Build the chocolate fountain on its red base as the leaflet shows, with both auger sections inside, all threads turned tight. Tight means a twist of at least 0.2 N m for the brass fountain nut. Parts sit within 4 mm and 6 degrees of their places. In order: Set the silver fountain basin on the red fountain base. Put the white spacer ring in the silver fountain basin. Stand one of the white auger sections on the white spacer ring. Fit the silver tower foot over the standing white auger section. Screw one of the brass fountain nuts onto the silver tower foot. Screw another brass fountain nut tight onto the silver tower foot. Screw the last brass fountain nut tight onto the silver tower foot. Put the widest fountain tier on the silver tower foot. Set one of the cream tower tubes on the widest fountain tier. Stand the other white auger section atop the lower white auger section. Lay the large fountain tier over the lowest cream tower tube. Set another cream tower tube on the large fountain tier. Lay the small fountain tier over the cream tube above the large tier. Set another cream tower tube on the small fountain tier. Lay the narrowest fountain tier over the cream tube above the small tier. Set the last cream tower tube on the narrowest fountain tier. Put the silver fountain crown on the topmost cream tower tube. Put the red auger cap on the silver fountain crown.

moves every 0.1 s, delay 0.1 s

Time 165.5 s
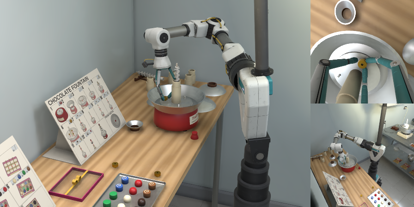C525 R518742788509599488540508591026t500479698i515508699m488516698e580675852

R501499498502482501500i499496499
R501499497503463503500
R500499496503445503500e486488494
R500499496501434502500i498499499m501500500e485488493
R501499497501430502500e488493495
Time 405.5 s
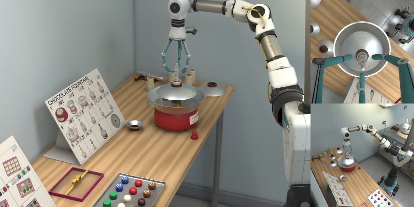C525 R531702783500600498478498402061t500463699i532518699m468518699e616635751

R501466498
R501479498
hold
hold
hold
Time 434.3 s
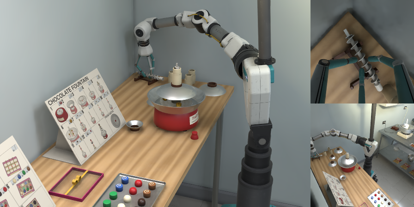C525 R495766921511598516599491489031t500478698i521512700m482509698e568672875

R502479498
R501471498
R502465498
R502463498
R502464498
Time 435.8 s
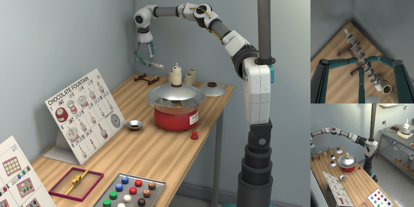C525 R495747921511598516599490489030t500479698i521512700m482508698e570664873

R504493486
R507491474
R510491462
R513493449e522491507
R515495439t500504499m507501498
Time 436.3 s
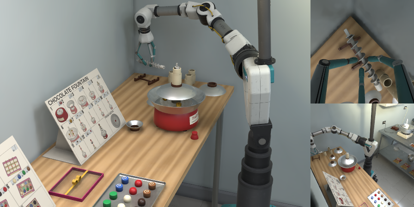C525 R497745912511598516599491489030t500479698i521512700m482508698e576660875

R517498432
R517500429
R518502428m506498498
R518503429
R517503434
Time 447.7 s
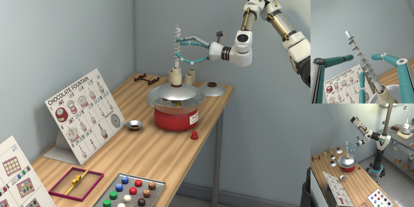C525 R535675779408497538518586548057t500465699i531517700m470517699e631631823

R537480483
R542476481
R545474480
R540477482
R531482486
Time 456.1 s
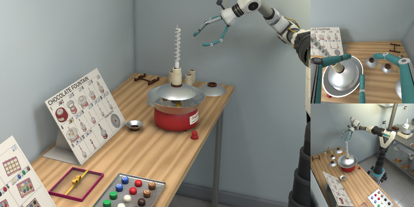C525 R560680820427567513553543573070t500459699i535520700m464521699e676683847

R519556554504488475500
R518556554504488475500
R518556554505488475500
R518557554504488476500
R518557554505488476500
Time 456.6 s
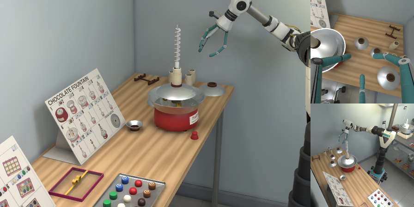C525 R568701839448585508552524582070t500459699i535520700m464521699e679688846

R518557554504489476500
R518557554505489476500
R518557553504489476500
R517557552505488476500
R516553549504489478500
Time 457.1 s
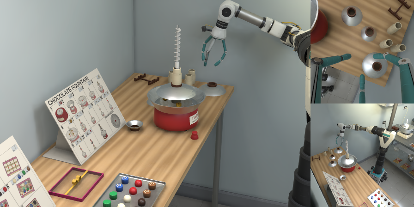C525 R576727862479598506541503591070t500459699i535520700m464521699e676679848

R515547544504490480500
R512535534503493485500
R510524525503495490500
R507513514502497494500
R505506507
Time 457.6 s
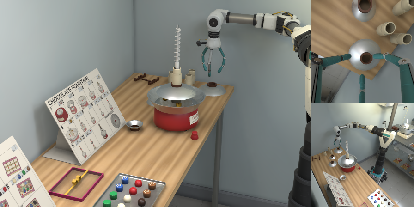C525 R582743876501600509530492595070t500459699i535520700m464521699e669667849

hold
hold
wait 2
R501498498
R501499498
R501503497
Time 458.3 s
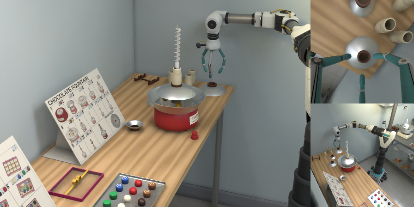C525 R583745879503599510529490595070t500459699i535520700m464521699e668665849

R502508495
R502517494
R502526493
R501533494
R501536496
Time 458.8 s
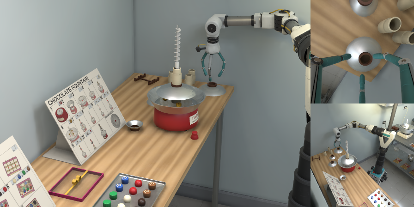C525 R583751877503599510529490595070t500459699i535520700m464521699e667665849

R501532497
R502527498
R502518498
R502511499
R502505498
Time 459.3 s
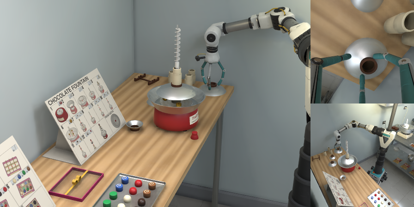C525 R583762877504599510529490595070t500459699i535520700m464521699e663661849

hold
hold
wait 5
R502497497
hold
hold
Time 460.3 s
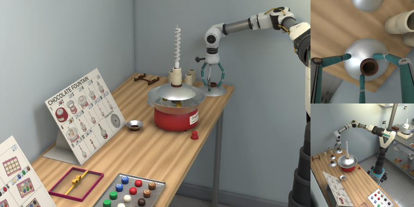C525 R582764877503599510529490595070t500459699i535520700m464521699e663661849

hold
hold
Rt500506500i495497500m505497500
Rt500511500i490494500m509495500
Rt500512500i489494500m510494500
Rt500502500i497498500m503498500
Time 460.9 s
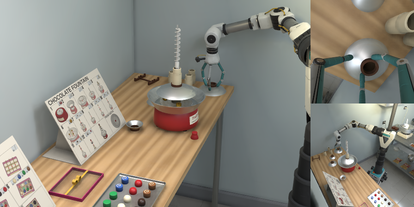C525 R582763876503599510529490595055t500467700i529516700m470517699e663661849

Rt500503499i493497498m507497499
Rt500503499i492496498m508496498
Rt500507499i489495498m511495498
hold
Ri490496498
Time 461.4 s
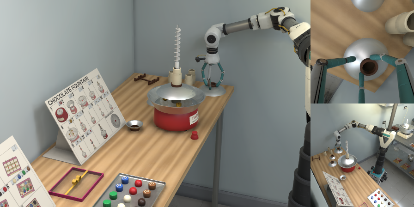C525 R582763877503599510529490595047t500474698i528514699m471514699e663661849

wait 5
R502495498
R503490498
R502481498
R502473497
R501465492
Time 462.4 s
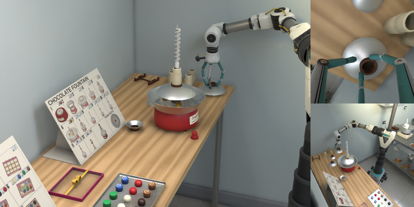C525 R583762876503599510529490595045t500476698i528512699m472513699e664662849

R500461484
R499461471
R497462459
R496465447
R494466438
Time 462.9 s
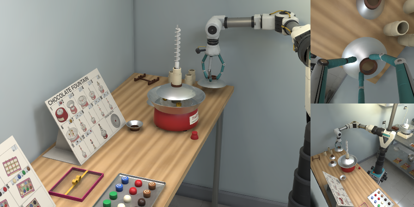C525 R581747868503599510529490595045t500476698i528512699m472513699e668666849

R493468432
R492468430500500500500
R492468429e484473499
R492470429e480470497
R493473434e479471496
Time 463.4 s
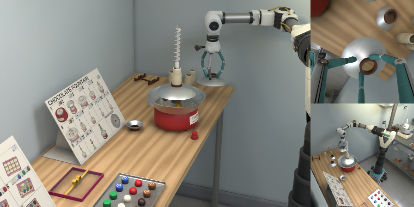C525 R578737845503599511529489595045t500476698i528512699m472513699e665660849

R494475441e479473495
R495480454
R497485466
R499490480
hold
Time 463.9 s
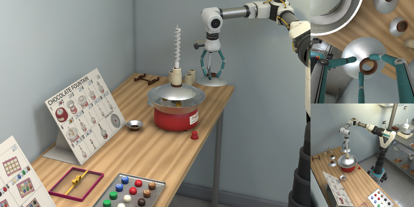C525 R576728823503599511529489595045t500476698i528512699m472513699e657648847

R501497495
hold
hold
hold
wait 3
R500499500
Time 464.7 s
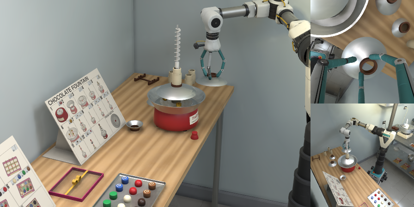C525 R576727822503599510529490595045t500476698i528512699m472513699e656648847

hold
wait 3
R501498498
Re501493499
Re500485497
Re501479496
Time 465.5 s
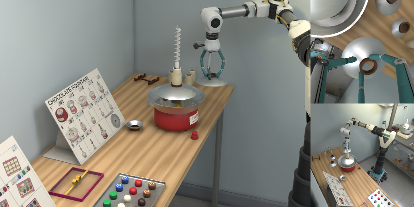C525 R575727822503599510529490595045t500476698i528512699m472513699e656647847

Re501476495
Re501474494
hold
hold
hold
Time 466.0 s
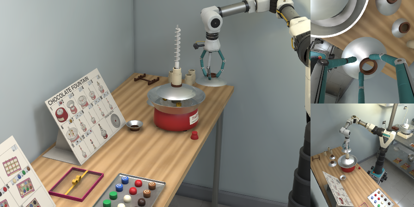C525 R575727822503599510529490595045t500476698i528512699m472513699e656638844

hold
hold
R500492497501499500500
R498485496501497500500
R495472493501494500500
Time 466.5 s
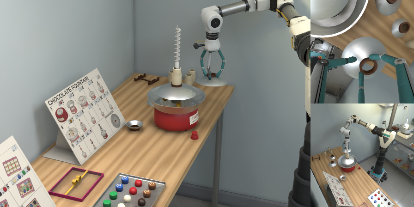C525 R575726822503599510528489595045t500476698i528512699m472513699e655636844

R493459490501491501500
R491446486501488501500
R489437484501486501500
R488431482502485500500
R487429482502484500500
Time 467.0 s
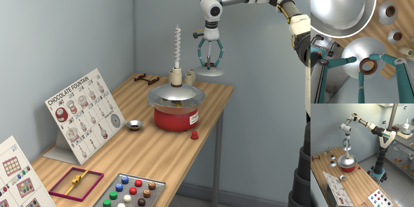C525 R572710818500599511515489598045t500476698i528512699m472513699e655629841

R487428481502484500500
R487428482502484501500
R487427481502484501500
R487427481502484501500
R487427481501483501500
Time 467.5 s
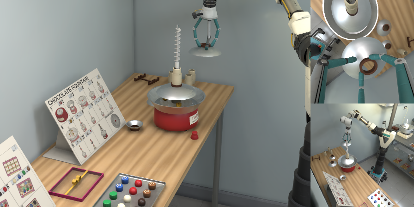C525 R566683812497599514494486599045t500476698i528512699m472513699e652615834

R487428482501483501500
R487428482502484501500e489475478
R487428482502484501500
R487430481502484501500
R486433481502483501500
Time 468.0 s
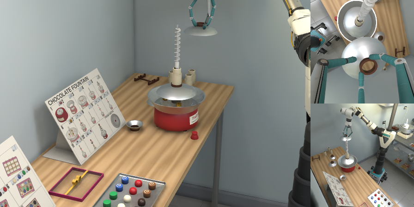C525 R560655805493599514473484595045t500476698i528512699m472513699e648603824

R486441480502482501500
R485451479502480501500
R483466477503479501500
R481478476503477501500
R480487474503476501500
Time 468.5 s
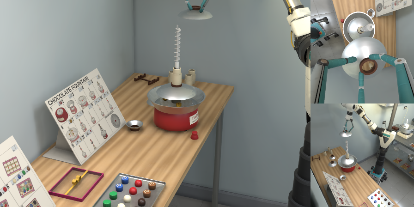C525 R553636798488598514450482585045t500476698i528512699m472513699e643595814

R480492474502476501500
R479495474502475502500
R479497474502475502500
R479500474503475502500
R480503475503476502500
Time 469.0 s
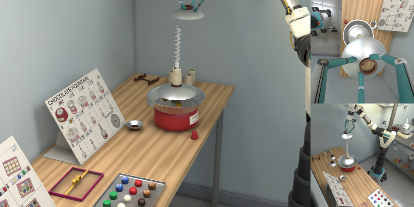C525 R544634788483598512426479564045t500476698i528512699m472513699e636593809

R481506476503477501500
R483508479502480501500
R487508483501484501500
R491508487501488501500
hold
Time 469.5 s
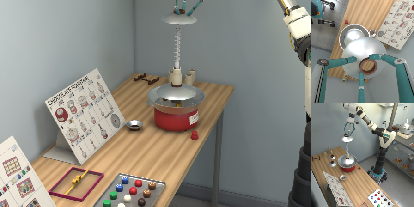C525 R537637780478597510411476539045t500476698i528512699m472513699e631595806

hold
hold
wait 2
R502500500
R502502501e498507507
R502508503
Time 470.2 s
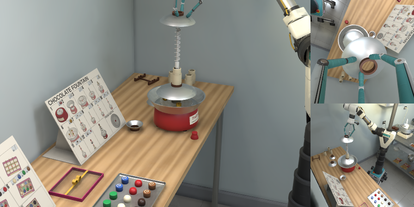C525 R536638779477597509410476536045t500476698i528512699m472513699e630595807

R502515503
R502524502500500501500
R503531501
R503538500
R502543499500500502500
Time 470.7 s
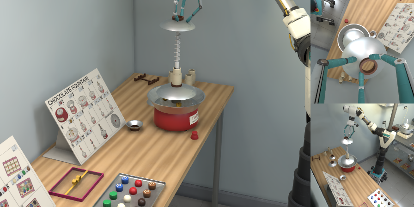C525 R536645781477597510410475536045t500476698i528512699m472513699e631598811

R502549499
R502554498
R502558498501500501500
R502560498e497522518
R502561498
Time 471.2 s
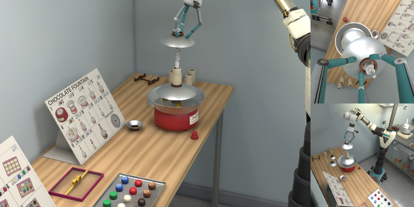C525 R536664781475596510411473536045t500476698i528512699m472513699e632603817

R502561498500499501500
R501560499
R501557498499500499500
R501549499499500498500
R501541499499500497500
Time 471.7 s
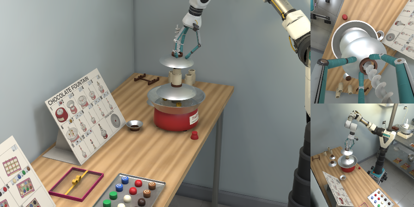C525 R536688781475596510411473536045t500476698i528512699m472513699e629611821

R501529499
R502520499499500499500
R502512498
R502507498
R501503498
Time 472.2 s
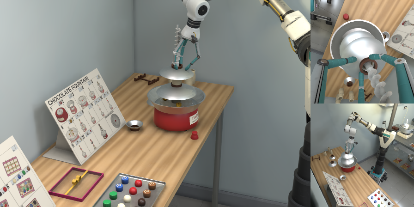C525 R536701781478597509410476536045t500476698i528512699m472513699e626614822

hold
R501499499
hold
hold
R501501499
R501503499
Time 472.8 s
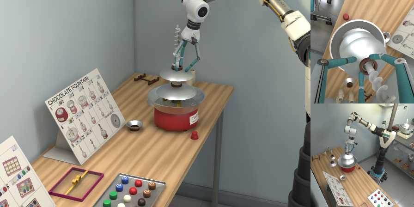C525 R536702781478597509410476536045t500476698i528512699m472513699e626615822

R501507498
R501510498
R502510498
R502509499
hold
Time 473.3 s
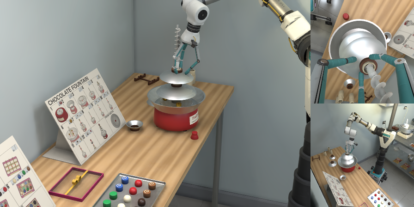C525 R536705781478597509410476536045t500476698i528512699m472513699e625615822

R501502499
hold
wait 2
Rt500499500i491499498m508499498
Rt500493500i497503499m502502499
Rt500486501i504507500m496506500
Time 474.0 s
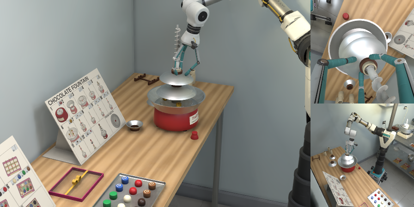C525 R536707781478597509410476536045t500476698i528512699m472513699e625616822

Rt500486501i507508500m494507500
Ri507506500m494506500
Ri504503500m496503500
Ri501501500m499500500
hold
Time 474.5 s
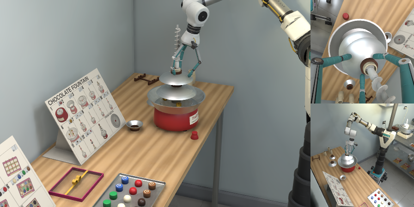C525 R536707781477597509410476536068t500460699i535521699m465520699e625616822

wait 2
R504497498
R507494496
R515488493e509501506
R524483489
R534479485
R541477482
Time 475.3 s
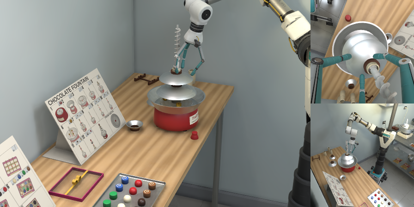C525 R541704779477597509410476536068t500460699i535521699m465520699e627615823

R545477481
R545478481
R538482484
R529486487
R518491491
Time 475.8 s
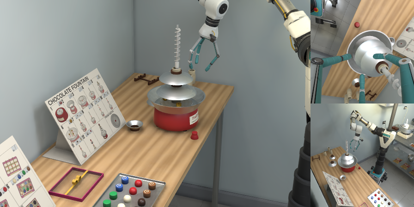C525 R556696773477597509410475536068t500460699i535521699m465520699e637612826

hold
hold
hold
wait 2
R501500506500501500500
R501503514500502500500
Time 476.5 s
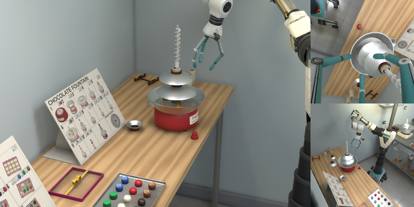C525 R560694771477597509410476536068t500460699i535521699m465520699e639611826

R500507529501505500500e512519518
R500511542501507501500
R499517557501510501500
R499521567501512501500
R499525574501513501500
